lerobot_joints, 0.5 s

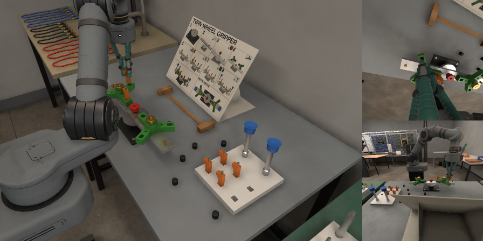R joints -7 -49 38 67 -26 89 -30, 462 386 1001, 1 0 -100, 87 -50 0, 15. Torso joints 744. Base. Camera 108 -520 1523, 43 65 -63, 83 -56 0
{"j1.pos": -7.1, "j2.pos": -49.2, "j3.pos": 38.4, "j4.pos": 67.0, "j5.pos": -26.2, "j6.pos": 88.6, "j7.pos": -29.9, "grip.pos": 12, "t1.pos": 743.6, "forward.pos": 0.0, "left.pos": 0.0, "turn_left.pos": 0.0}

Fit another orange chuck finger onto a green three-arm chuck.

{"j1.pos": -7.0, "j2.pos": -49.3, "j3.pos": 38.9, "j4.pos": 67.1, "j5.pos": -25.8, "j6.pos": 87.5, "j7.pos": -29.6, "grip.pos": 5, "t1.pos": 743.6, "forward.pos": 0.0, "left.pos": 0.1, "turn_left.pos": 0.0}
